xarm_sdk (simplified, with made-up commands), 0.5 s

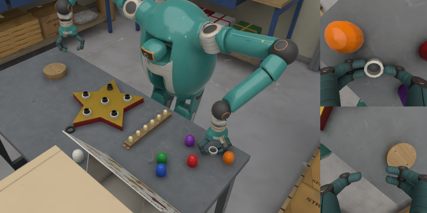R 321 -428 144, 1 1 -100, 74 -68 0, 48, tips 0 -33 129, 12 32 131, -12 32 131. L 293 461 1, -1 0 -100, 81 -59 0, 35, tips 0 28 130, 12 -24 131, -12 -24 131. Base. Camera 1048 808 948, -57 -49 -66, -66 75 1
right.set_servo_cartesian([321.0, -428.4, 143.8, -179.9, -0.6, 47.4])
right.set_gripper_position(324)
right.move_thumb(0.0, -33.1, 129.4)
right.move_index(11.5, 32.1, 130.5)
right.move_middle(-11.5, 31.9, 130.5)
left.set_servo_cartesian([293.2, 460.5, 1.4, -179.7, 0.4, 53.7])
left.set_gripper_position(233)
left.move_thumb(0.0, 28.0, 129.9)
left.move_index(11.5, -23.5, 131.0)
left.move_middle(-11.5, -23.9, 130.7)
base.move(0.0, 0.0, 0.0)

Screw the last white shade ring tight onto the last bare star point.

right.set_servo_cartesian([321.2, -428.6, 143.8, -179.9, -0.6, 47.4])
right.set_gripper_position(327)
right.move_index(11.5, 32.2, 130.4)
right.move_middle(-11.5, 32.0, 130.4)
left.set_servo_cartesian([293.9, 447.0, 49.5, -179.4, 0.1, 55.7])
left.set_gripper_position(118)
left.move_thumb(0.0, 21.3, 126.7)
left.move_index(11.5, -19.6, 128.2)
left.move_middle(-11.5, -18.9, 128.7)
